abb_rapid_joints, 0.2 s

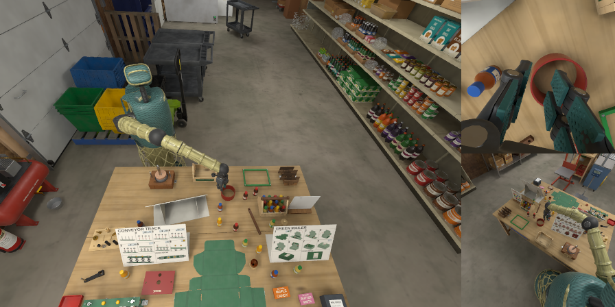R joints 113 -14 39 55 -33 -65 25, 866 232 166, -2 0 -100, -35 94 0, 28. Torso joints 703. Base. Camera 1564 -231 1518, -53 40 -75, 55 84 6
MoveAbsJ [112.7,-14.5,38.6,55.5,-33.1,-65.4,24.6], vmax, fine, tool0;
g_MoveTo 27.8;
Set_torso [703.1];
Set_base [0.0,0.0,0.0];

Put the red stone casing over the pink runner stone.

MoveAbsJ [109.3,-16.9,37.2,48.7,-32.7,-66.3,26.0], vmax, fine, tool0;
